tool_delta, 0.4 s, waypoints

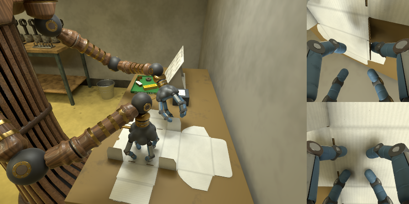R -54 641 537, -2 100 -2, 84 3 54, 62, tips 0 -45 177, 38 0 176, 0 36 175, -39 0 176. L 124 563 717, 39 70 -60, -38 72 58, 77, tips 0 50 180, 47 0 179, 0 -47 179, -47 0 179. Base. Camera 659, 0 55 84, 100 1 0

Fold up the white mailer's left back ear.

R501502517496500499510t500500501i507500503m500508504r493500503 L536475526500500500495t500495499i501500500m500500500r500500500 B500500500
